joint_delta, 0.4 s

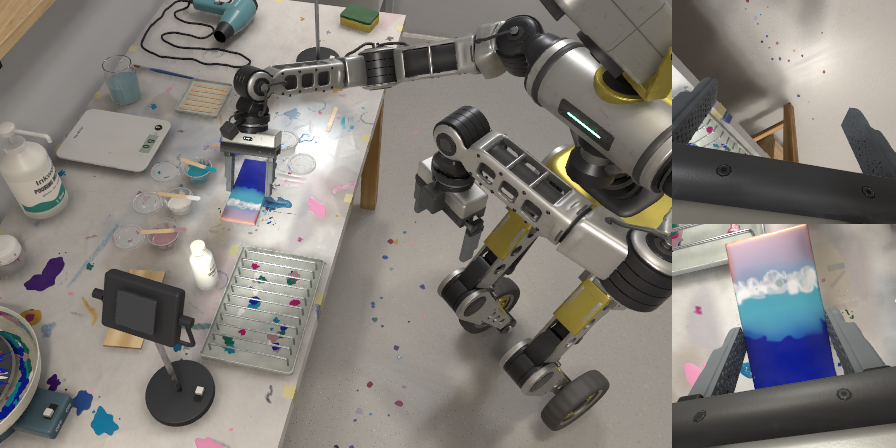R joints 55 46 -30 64 -105 85 -45, 585 -368 78, 33 37 -87, 73 -68 0, 69. L joints 106 15 -85 93 -74 98 -101, 403 6 219, 0 0 -100, 0 100 0, 110. Torso joints 308. Camera 891 475 1029, -33 -54 -77, -85 52 -1

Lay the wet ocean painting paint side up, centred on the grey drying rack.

R554409446514446490610496
